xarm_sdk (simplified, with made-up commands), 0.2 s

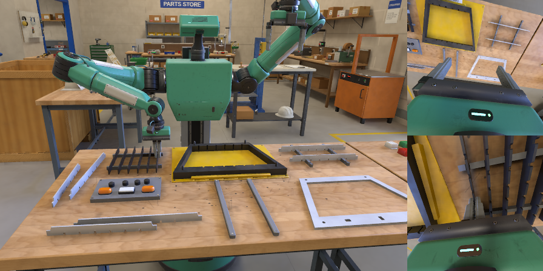R 403 -200 20, 0 1 -100, 0 -100 -1, 3. L 487 277 464, 0 0 -100, 0 100 0, 110. Base. Camera 1516 -128 509, -93 10 -34, 11 99 1
right.set_servo_cartesian([402.9, -200.3, 20.3, -179.6, -0.1, -0.1])
right.set_gripper_position(25)
left.set_servo_cartesian([487.1, 276.6, 464.3, -179.9, -0.1, 180.0])
left.set_gripper_position(850)
base.move(0.0, 0.0, 0.0)

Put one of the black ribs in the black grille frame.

right.set_servo_cartesian([403.0, -201.1, 31.6, -179.7, -0.2, -0.1])
right.set_gripper_position(2)
left.set_servo_cartesian([487.1, 276.5, 464.3, -179.9, -0.2, 180.0])
base.move(0.0, 0.1, 0.0)
